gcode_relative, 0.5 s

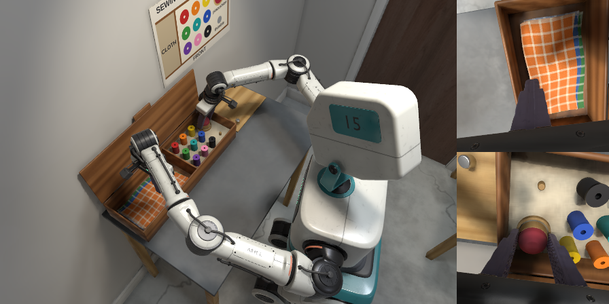R 587 -281 69, 25 -6 -97, 24 97 0, 49. L 591 95 131, 0 0 -100, 97 -24 0, 0. Base. Camera 200 529 1107, 19 -55 -81, -94 -34 1

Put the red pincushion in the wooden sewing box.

T1 G91 G1 X0.1 Y0.1 Z-4.8 A0.0 B0.0 C0.0 S45.1
